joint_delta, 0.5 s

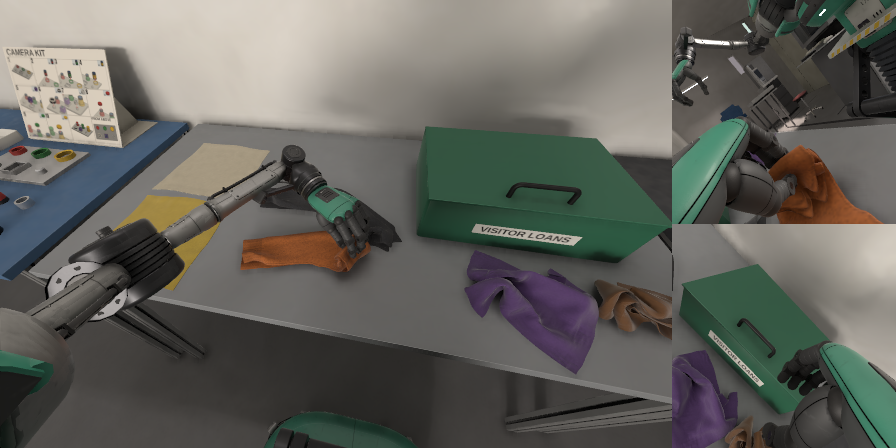R joints 79 100 -49 121 97 -71 12, 427 -374 283, 0 0 -100, 98 21 0, 47, tips 15 16 124, 21 78 125, 4 78 125, -13 78 122, -27 80 109. L joints 61 27 -56 62 124 -99 -97, 452 63 54, -33 -45 -83, 49 67 -56, 3, tips 17 -42 122, 21 -61 126, 4 -60 125, -12 -55 122, -28 -56 109. Torso joints 230. Base. Head 12 40. Camera 143 17 479, 65 15 -74, 20 -98 -3

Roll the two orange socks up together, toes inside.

R500500500500500500500501t500500500i500500500m500500500r500500500l500500500 L507452511355527428431497t500489495i499511496m500505498r500501499l500500500 B500500500
